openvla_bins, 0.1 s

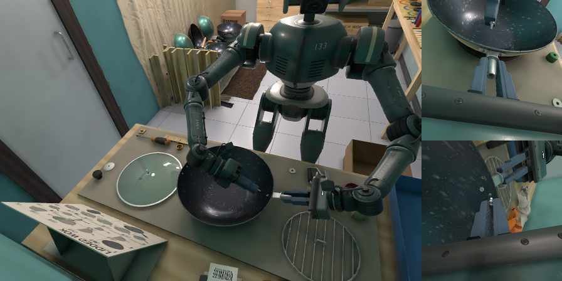R 137 154 726, 86 51 3, 29 -44 -85, 7. L 242 177 710, -79 11 60, 39 -67 63, 14. Base. Camera 748, -10 -71 -69

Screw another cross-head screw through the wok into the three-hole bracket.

129 129 128 128 128 128 12 128 128 128 128 128 128 0 128 128 128
